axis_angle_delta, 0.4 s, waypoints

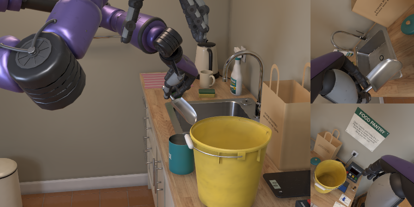R 713 -280 658, 0 0 -100, 100 0 0, 168, tips 26 -18 216, 37 182 218, 7 183 219, -22 184 213, -49 181 180. L 827 302 257, -33 42 -84, -85 -53 7, 11, tips 27 -62 217, 36 -100 219, 6 -99 219, -22 -95 212, -49 -99 191. Camera 551 -1501 945, 11 92 -37, 99 -12 -1

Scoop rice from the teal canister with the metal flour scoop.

right position: 0.0 -0.1 0.0; rotation: 0.71 0.69 0.13 0.1
left position: 1.5 -2.5 3.2; rotation: 0.47 0.20 -0.86 17.2; gripper: 0.0; thumb: -0.2 -3.2 -1.2; index: -0.1 1.8 -0.7; middle: 0.1 0.9 -0.5; ring: 0.1 0.4 -0.1; little: 0.0 0.0 0.0
